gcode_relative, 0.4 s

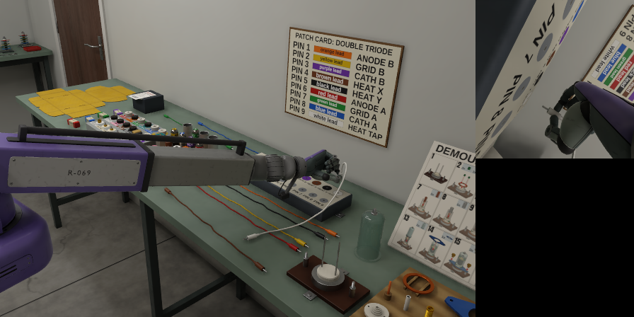R 917 -363 104, 34 -93 -17, 94 34 3, 0, tips 18 37 104, 19 58 103, 7 32 69, -8 29 64, -17 31 57. Base. Camera -177 -829 708, 70 56 -43, 63 -78 1

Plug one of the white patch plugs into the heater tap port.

G91 G1 X1.3 Y-1.8 Z-25.5
